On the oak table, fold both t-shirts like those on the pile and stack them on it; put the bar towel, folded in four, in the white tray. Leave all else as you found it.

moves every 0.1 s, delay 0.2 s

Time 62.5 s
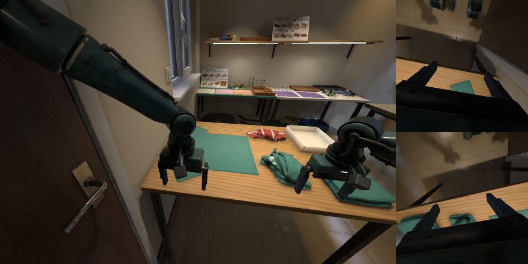C530 R592594319500600500401500515110e628549255 L489590324500600500401500515110e441486294 E509530

hold
E491510
E469536
E442567
E422589
E419592
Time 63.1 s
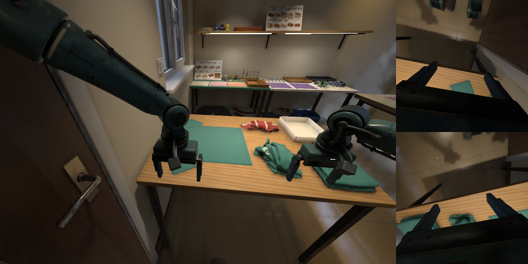C535 R585592326500600500400500508110e626547264 L482588324500600500400500508110e436484290 E505535

E436573
hold
hold
hold
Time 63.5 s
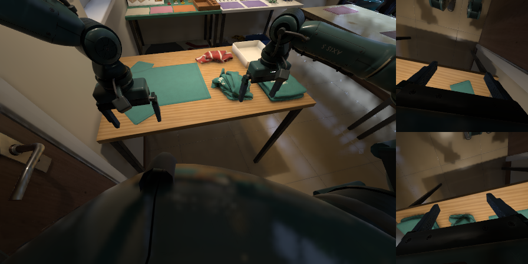C555 R550585352500600500403500477110e608540306 L453581318500600500403500476110e420477272 E487556

hold
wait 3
B502499500
B508495500
B517490500
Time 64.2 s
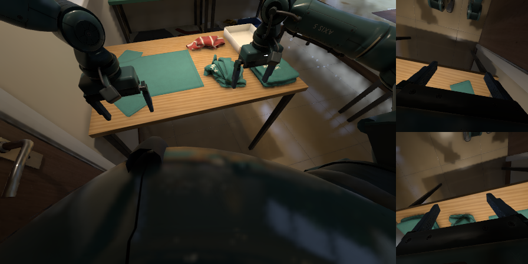C558 R546584354500600500404500473110e606539311 L450580317500600500404500473110e419476270 E485558

B526484500
B534479500
B542474500
B548470500
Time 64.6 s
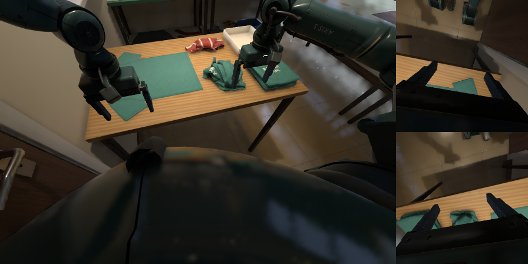C558 R546584354500600500404500473110e606539311 L450580317500600500404500473110e419476270 E485558

B552468501
B554466501
B556465500
B556466500
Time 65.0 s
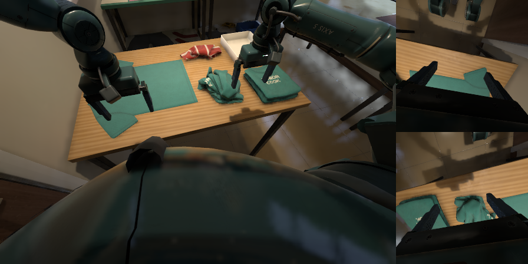C558 R546584354500600500404500473110e606539311 L450580317500600500404500473110e419476270 E485558

B554467500
B550469500
B544472500
B538476500
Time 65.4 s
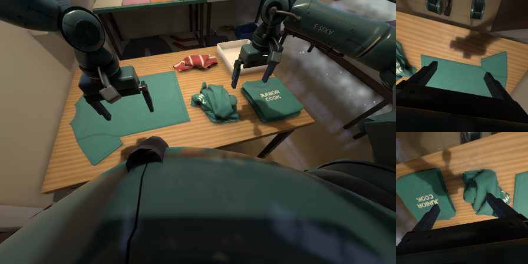C558 R546584354500600500404500473110e606539310 L450580317500600500404500473110e419476270 E485558

B531481500
B523486500
B514492500
hold
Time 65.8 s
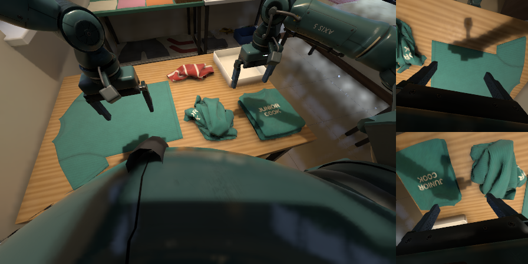C558 R546584354500600500404500473110e606539310 L450580317500600500404500473110e418476270 E485558

hold
hold
hold
hold
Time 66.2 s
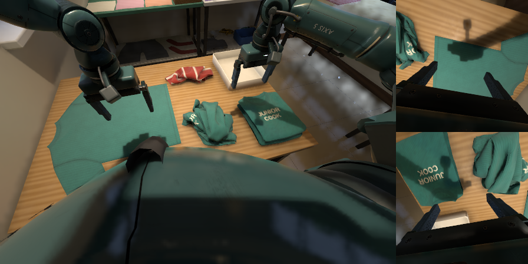C558 R546584354500600500404500473110e606539311 L450580317500600500404500473110e419476270 E485558

hold
hold
E504491
E512472
E519454
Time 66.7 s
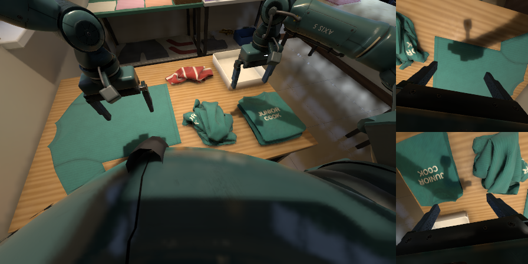C558 R546584354500600500404500473110e606539311 L450580317500600500404500473110e419476270 E485558

E520452
E514467
hold
hold
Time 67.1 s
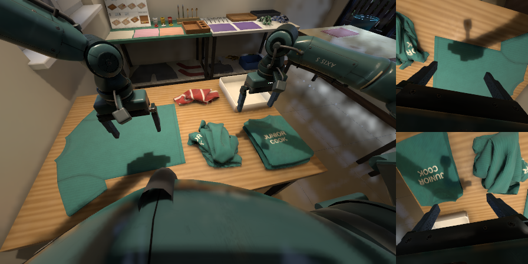C549 R554587349500600500402500479110e610542301 L456583318500600500402500479110e421479273 E489549

hold
hold
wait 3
B500495500
B500487500
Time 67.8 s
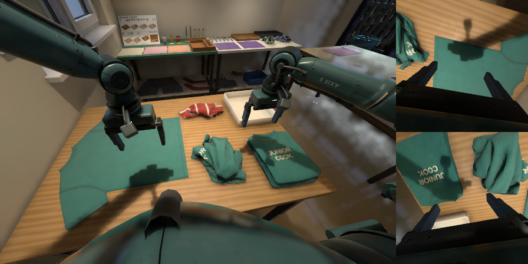C546 R557588347500600500402500482110e612543298 L458584318500600500402500482110e422480274 E490546

B500479500
B500474500
B500470500
B500469500
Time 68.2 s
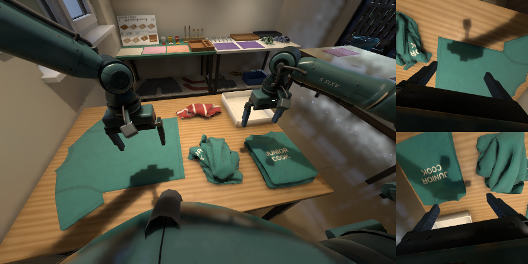C546 R557588347500600500402500482110e612543298 L458584318500600500402500482110e422480274 E490546

B500469500
B500472500
B500477500
B500484500
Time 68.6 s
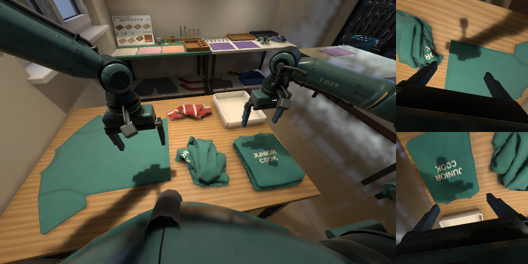C546 R556588347500600500402500482110e612543298 L458584318500600500402500482110e422480274 E490546

B500491500
hold
hold
hold
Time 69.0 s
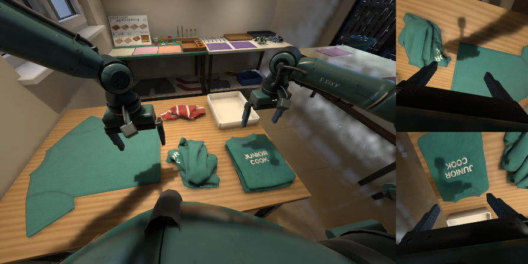C546 R556588347500600500402500482110e612543298 L458584318500600500402500482110e422480274 E490546

hold
hold
R492500497500503500500 L494500497500502500500e489502498
R483500494500507500494 L486500493500504500494e477506496
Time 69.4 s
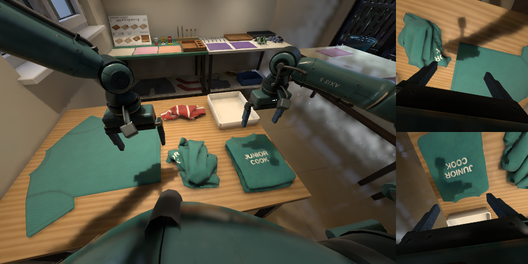C546 R557588347500600500402500482110e612543298 L458584318500600500402500482110e422480274 E490546

R473500490500511500500 L479501490500505500500e467509492
R466501487500514500491 L474502488500507500490e460513489
R463502486500516500500 L472503486500508500500e457517486
R463502487500516500496 L471504486500508500485e458520484
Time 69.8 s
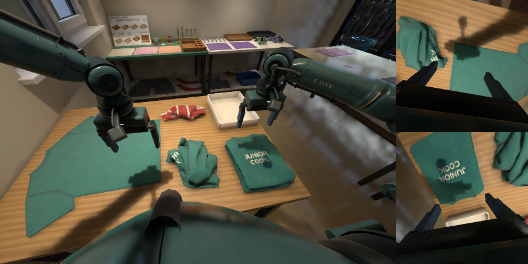C546 R550588344500600500400500492104e609544301 L452584315500600500401500487110e413482272 E490546

R464503487500516500500 L472505486500508500500e459523483
R464503487500516500496 L472506487500508500497e461525482
R465504487500516500500 L472507487500508500500e464528480
R465505487500516501495 L473507487500508500495e466531478
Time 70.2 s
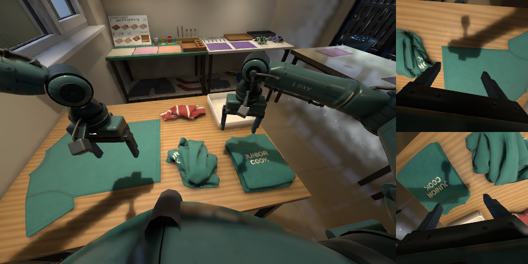C546 R534589338500600500401500516096e601545308 L440586309500600500400500499095e394491265 E490546

R465505487500516501500 L474507487500508501500e469532477
R465505488500516500496 L473508487500508501496e473532476
R466506488500516500500 L474509487499508500500e475534474
R466506488500516500496 L474509487500508500496e478535472
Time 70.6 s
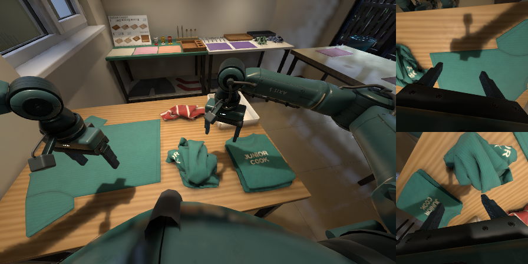C546 R518591333500600500408500539087e590547314 L428589303500600500401500511087e379504255 E490546

R466506488500516500500 L475509487500508500500e482534471
R467507488500516501494 L475509488500509500494e486531471
R467509489500516501500 L475511488500511501500e489530472
R467510490500515500495 L475512487500512501495e492528472
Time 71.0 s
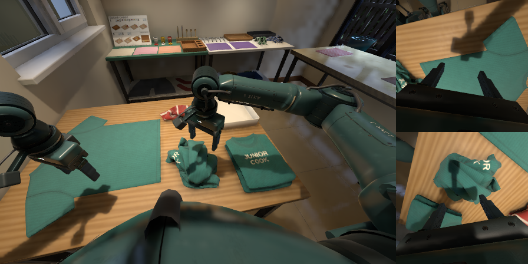C546 R503593327501600500420500560079e576550319 L417593297501600500403500524079e369519242 E490546

R468513489500515500500 L475514487500512500500e495524472
R468515489500516501494 L476516488500512500494e497519474
R468517489500516501500 L476517488500513501500
R468519490500516500495 L476518488500513501494
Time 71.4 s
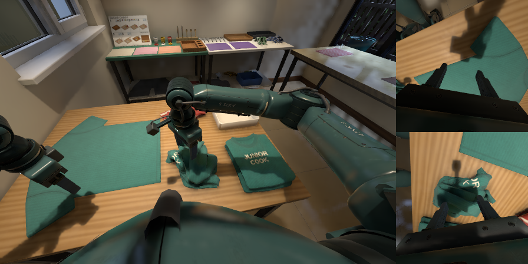C546 R489598323501600500437500578068e562553321 L406599292500600500409500540068e365532229 E490546

R469521489500516500500 L477520488500512500500
R469521490500515500494 L478521488500512500495
R469523490500515501500 L478522488500513500500
R471523491501515501497 L478522489500512500497
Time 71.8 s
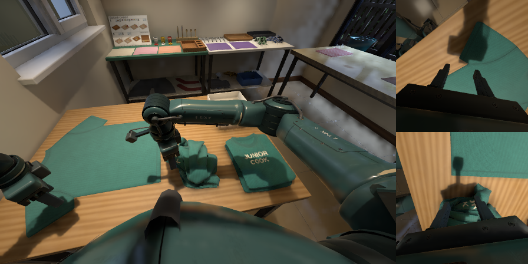C546 R475606318500600500458500591057e549558320 L395607286500600500418500557056e365537219 E490546

R477519492501512500500 L483518491500510500500
R483513495500509500500 L488513494500507500500
R491507498 L494507496500504500500
hold
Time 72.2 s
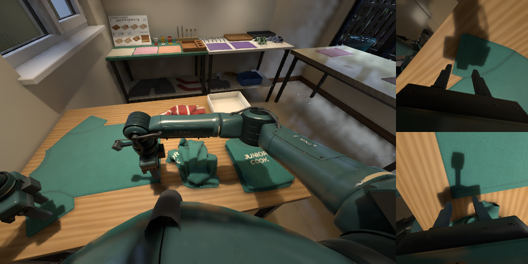C546 R462616314500600500478500598048e537563316 L386616281500600500430500571048e366540212 E490546

hold
hold
R500502500 L500503501
R500505500 L499506501
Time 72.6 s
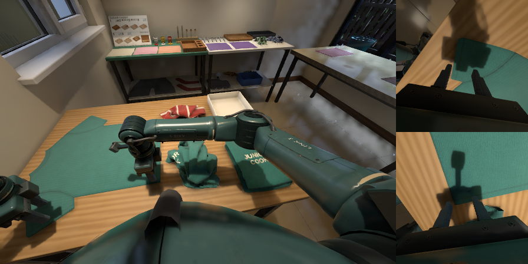C546 R460618314500600500482500598048e534564315 L384618280500600500432500573048e366540211 E490546

R501509500 L499509500
R501511500 L499511500
R501512500 L499512500
R501512501 L500511500
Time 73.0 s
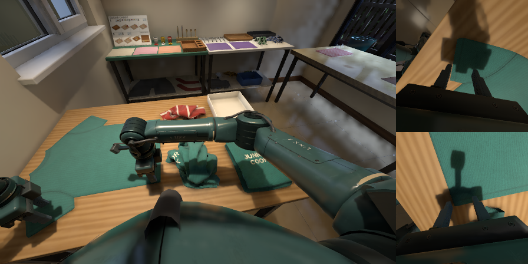C546 R460620314500600500482500598048e535565315 L384620280500600500432500573048e366540212 E490546

R501510501 L500509500
R500507500 L500506501
R500503500 L499503500
hold
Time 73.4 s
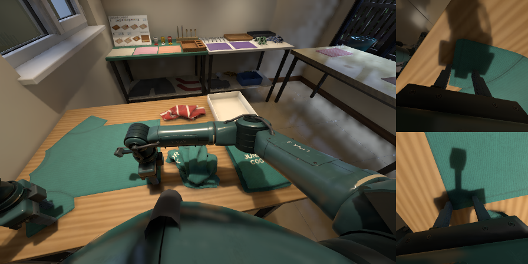C546 R461625314500600500482500598048e535567314 L384625280500600500432500573048e366540214 E490546

L500501500
hold
R500502500
L500501500
R500503500 L500502500
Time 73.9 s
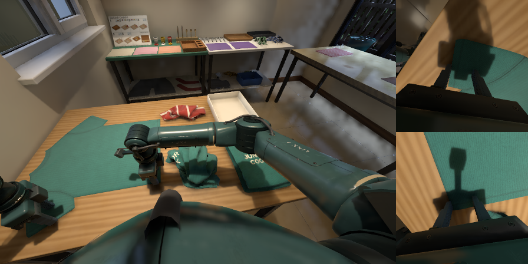C546 R460625314500600500482500598048e535567314 L384626281500600500432500573048e366540215 E490546

R500504500 L500502500
R500505500 L500502500
hold
hold
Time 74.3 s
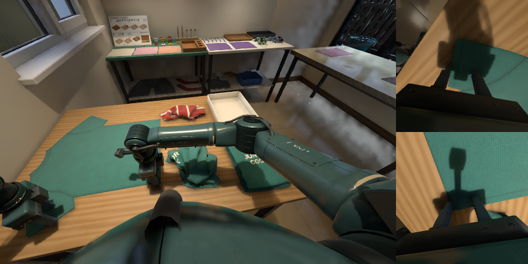C546 R460626314500600500482500598047e535567314 L384626281500600500432500573048e366540215 E490546

hold
L500503500
L500504500
hold
hold
hold
R500505500499501500494 L500504500500500500494
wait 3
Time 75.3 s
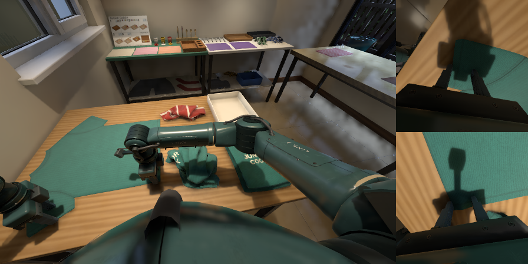C546 R460626315499600501483499599042e535567314 L384627281500600500432500573042e365540216 E490546

R501505499499500499494 L499504500500500500494
hold
hold
R501505498499500500500
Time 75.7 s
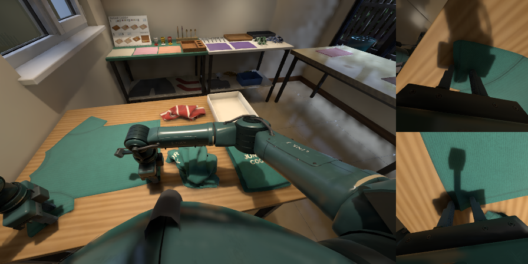C546 R460626314500600501483499599036e535567314 L384627281500600500432500574036e365540216 E490546

R501505498499500500494 L499504500500500500493
hold
hold
hold
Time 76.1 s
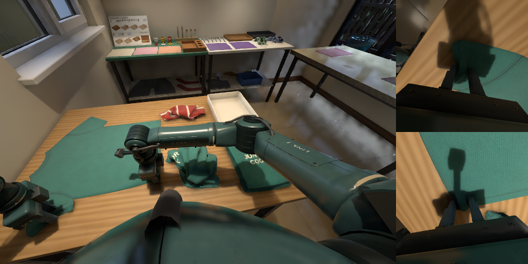C546 R460626314499600501483499599031e535567314 L384627281500600500432500574030e365540216 E490546

R500505499499500499493 L499504500500499500494
hold
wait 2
R501505499499500500494 L499504500500500500493
hold
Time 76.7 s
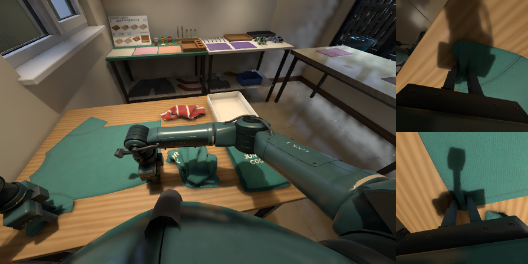C546 R460626314500600501483499599024e534567314 L384627281500600500432500573024e365540216 E490546

hold
hold
R501505499499500499493 L499504499499500500494
hold
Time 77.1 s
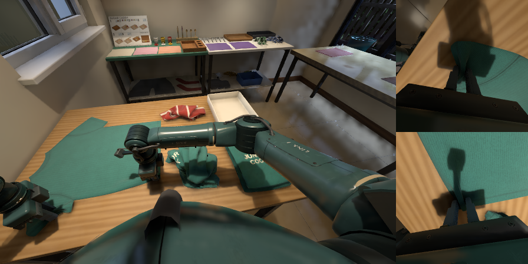C546 R460626314499600501483499599019e535567314 L384626281500600500432500573018e365540216 E490546

hold
L500504500500500500500
R500505499499500500494 L500504500500500500494
R500505499499500500494 L499504500500500500494
L499504499
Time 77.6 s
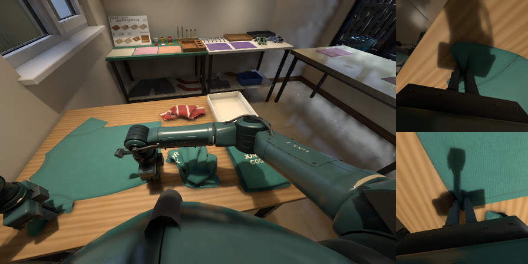C546 R460625314500600501483499599013e535567314 L384626281500600500432500573012e365540216 E490546

hold
hold
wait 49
R501500498 L500497498
R501494496 L501490495
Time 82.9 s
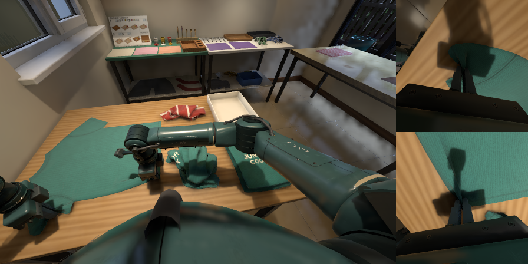C546 R460625314500600501483499598005e535567314 L384626281500600500432500573005e365540216 E490546

R501489493 L502485493499501501500
R502488490 L503484489498502501500
R503491487 L504488485497504502500
R503495484 L504492482496506502500
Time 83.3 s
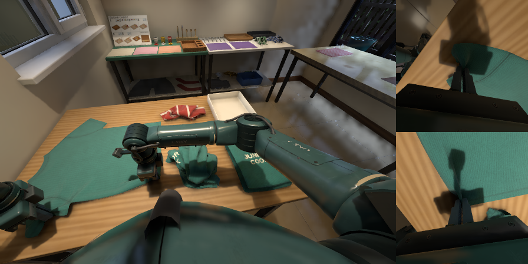C546 R461622312500600500483500598005e535566314 L385622278499600499433500574005e366540212 E490546

R503497480 L504495479495506502500
R504498476 L505496476495506503500
R505499473 L505497472495506503500
R505499470499500500500 L506497470495506503500
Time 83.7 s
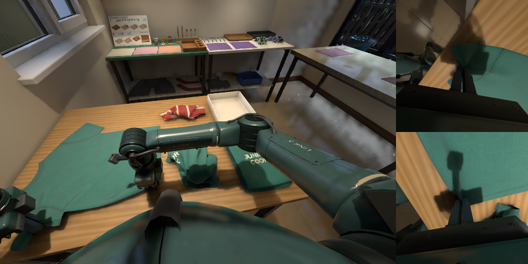C546 R462620304500600500483499599005e536566314 L387618270496600493439503579005e368541206 E490546

R506499466 L506498467495506503500
R506499464e497511494 L506499465496506502500
R505500469 L505499470496504502500
R504500477 L504500478497503501500
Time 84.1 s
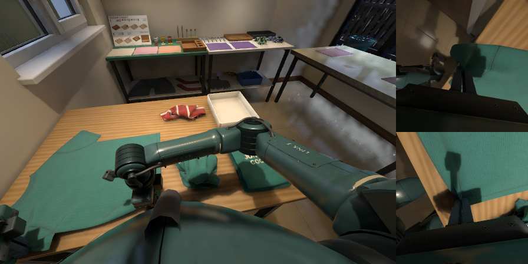C546 R465619290500600500483500598005e536568313 L389617256491599487446506584005e371542197 E490546

R503500488 L502501488
hold
hold
hold
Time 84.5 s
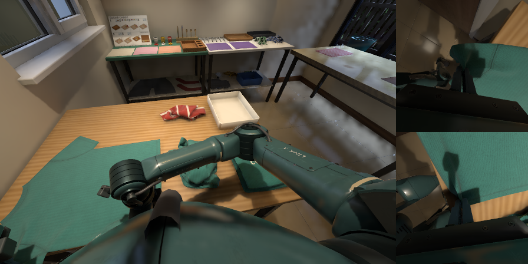C546 R467619282500600500483500598005e535571312 L391617248489598484449508586005e374541188 E490546

L500500500
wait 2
R500499501499500500500 L499495504499502500500
R499498503498500500500 L498490508498505500500
R499496505496500499500 L497485513497507500500
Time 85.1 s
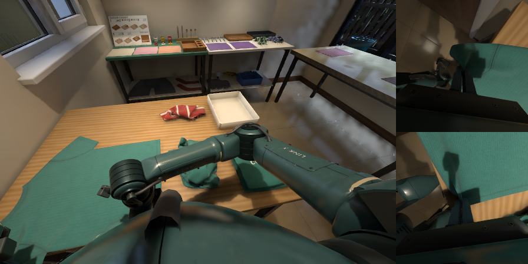C546 R467619282500600500483500598005e535571312 L391617248489598484449508586005e374541188 E490546

R500495505494500499500 L497482517496508499500
R500495506494500499500 L496482520495509499500
R499495507494500499500 L496484520495510499500
R499496507494500499500 L496487521495510499500
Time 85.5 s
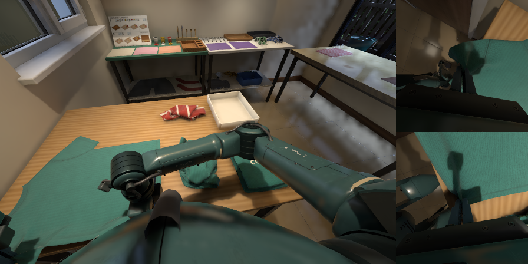C546 R466618284501600494483506598005e535571312 L390611253488597481458512590005e371541195 E490546

R499496507493500499500 L495490522494509499500
R499497508492500498500 L494492523493509499500
R499497509492500498500 L494494524493509499500
R499497509492500498500 L495494525493509499500
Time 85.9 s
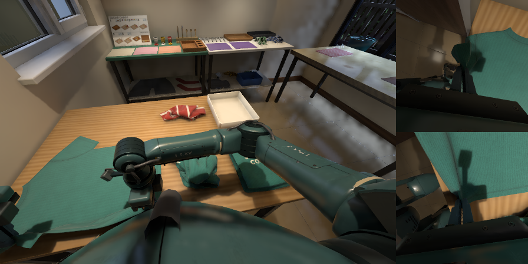C546 R466616287502599484483516597004e536571313 L387604263486596474472521594005e367539208 E490546

R499497510492500499500 L495495525493510499500
R499498509492500499500 L495497525493510499500
R499499509491500499500 L495499524492509499500
R499501508491500498500 L494503524492508498500e504494534
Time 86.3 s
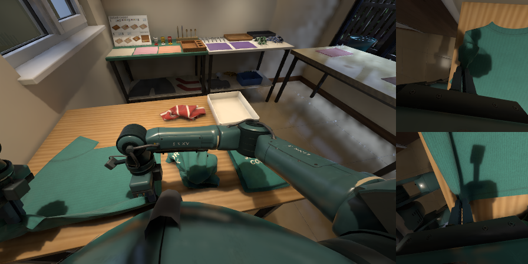C546 R465614291505596472483529594004e536570313 L385602274484593466486532594005e365537224 E490546

R499503508492500498500 L494507523493508498500e505496533
R499504508492500499500 L494510523493509498500e507498534
R499505507492500499500 L495513522492509497500
R499506507492500499500 L496515521492508497500
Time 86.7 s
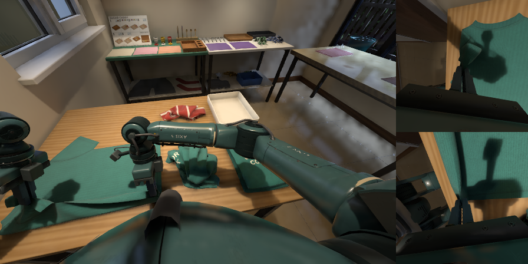C546 R465615294507591460484541590004e535571312 L382603284481589458499543590005e366536240 E490546

R499506506492500498500 L496517519493508498500
R500506505493500498500 L496518517493508498500
R500507504493500499500e493498499 L497519516493508497500
R499508504493500499500e493497499 L497521514493507497500
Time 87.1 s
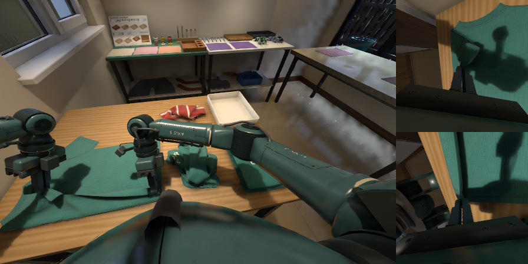C546 R464617298509585448485552584004e532572311 L380609293479584449512554584005e371537254 E490546

R499508504494500499500e492498498 L497522512493507497500
R500507502495500499500e493500498 L498519508494506498500
R500505501496500499500 L499513506496504498500
L500507503
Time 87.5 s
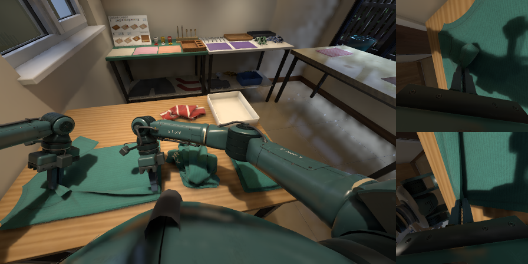C546 R464620299511579440486561578004e529571310 L379618300477578442524562575005e377542266 E490546

R500501500
hold
hold
hold
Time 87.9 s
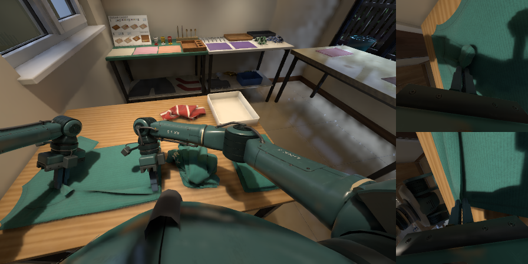C546 R464621300511577437487564576004e528571309 L379622301476577440527564572005e379544269 E490546

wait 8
R500499500500500500513 L500499500499500500512
R500498500 L500498500
R500497500500500500523 L500498500500500500523
R500497500 L500497500
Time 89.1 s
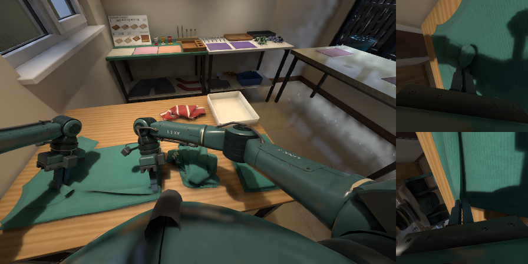C546 R464621300511577437487564576005e528571309 L379622301476577440527564572006e379544269 E490546

R500498500500500500511 L500497500500500500511
R500498500 L500498500
R500498501500500500503 L500498501
R500496503 L501496503
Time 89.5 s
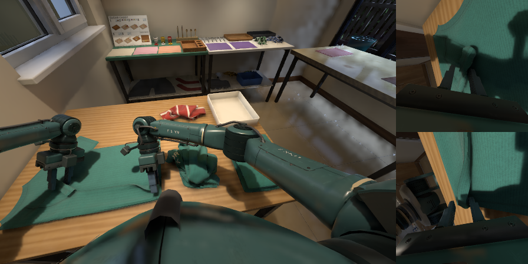C546 R464620300511577437487564576034e528570310 L379621301476577440527564572034e379544269 E490546

R499494506500500500506 L502494505500500500508
R498491509e496489503 L503491508
R498488511e495484505 L504487511
R498486512e495485504 L505486511
